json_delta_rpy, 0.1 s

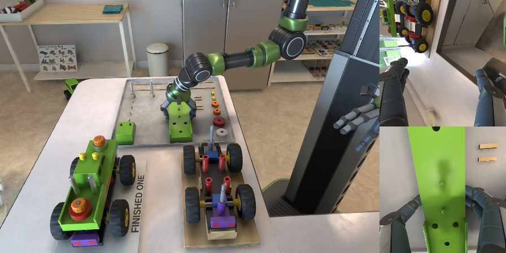R 464 -402 941, -10 -14 -99, -83 56 1, 73, tips 0 -45 145, 12 45 147, -12 45 147. L 298 140 1100, 65 -24 -72, -68 25 -69, 126, tips 0 75 145, 12 -74 147, -12 -74 147. Base. Camera 965 287 1567, -49 -61 -63, -78 63 0

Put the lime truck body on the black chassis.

{"right": {"position": {"x": 0.0, "y": 0.1, "z": 11.0}, "rotation": {"roll": -0.3, "pitch": -0.3, "yaw": -0.5}, "grip": 0.46}}
